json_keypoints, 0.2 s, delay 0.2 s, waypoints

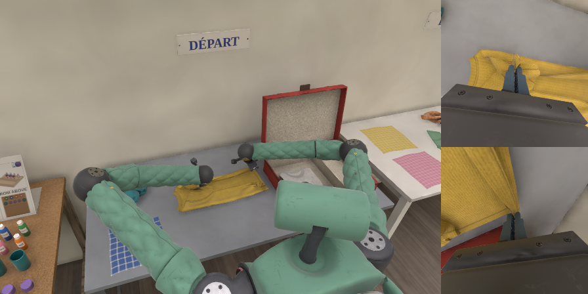R 879 -246 43, 32 -41 -86, 95 7 32, 4. L 821 98 93, 65 0 -76, 0 -100 0, 3. Base. Camera -269 357 1192, 74 -26 -62, -32 -95 1
{"right": {"points": [840.7, -196.7, 145.3, 867.4, -246.8, 38.9, 890.1, -245.1, 46.4]}, "left": {"points": [743.1, 98.1, 184.0, 820.9, 86.2, 92.6, 820.9, 109.6, 92.6]}, "base": [0.0, 0.0, 0.000]}

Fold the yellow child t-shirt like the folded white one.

{"right": {"points": [820.2, -199.0, 133.9, 856.2, -247.7, 29.5, 879.8, -245.4, 39.8]}, "left": {"points": [699.8, 99.9, 131.8, 789.9, 89.9, 52.6, 789.9, 109.9, 52.7]}, "base": [0.2, 0.3, 0.000]}
